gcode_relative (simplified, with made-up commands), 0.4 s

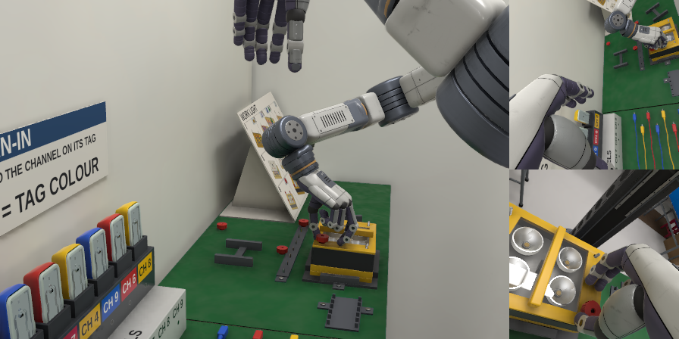R 409 -165 91, 2 0 -100, -98 18 -2, 36, tips 17 20 124, 24 72 125, 7 72 125, -10 40 66, -21 39 59. L 442 270 478, 0 0 -100, -42 91 0, 96, tips 15 12 123, 21 -106 124, 4 -106 125, -13 -107 122, -28 -104 102. Base. Camera 307 1038 538, 20 -95 -25, -98 -22 2

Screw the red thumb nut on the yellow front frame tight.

T1 G91 G1 X13.6 Y0.0 Z-2.0 A0.0 B0.9 C-0.2 S14.2
T1 M100 (thumb) -0.9 0.7 -0.2
